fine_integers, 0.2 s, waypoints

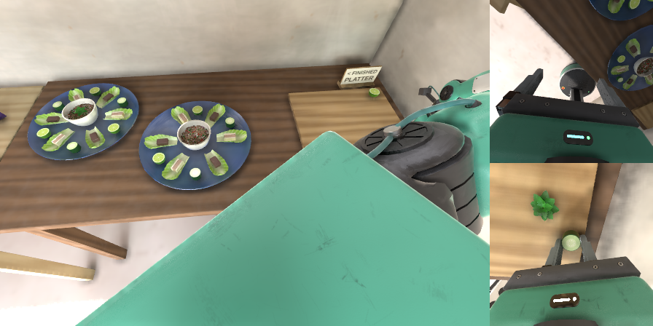R 89 -793 35, 1 -1 -100, -34 -94 1, 35. L 609 202 351, 0 0 -100, 0 -100 0, 110. Head -40 58. Camera 106 -46 642, 40 -34 -85, -64 -77 0
8934,-79311,3503,30883,-5364,132,3540,60906,20202,35052,-31406,-9,31,11000,-6996,10106

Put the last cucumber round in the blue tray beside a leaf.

8910,-79296,3590,30901,-5369,77,3294,60901,20210,35054,-31415,-11,34,11000,-6994,10106
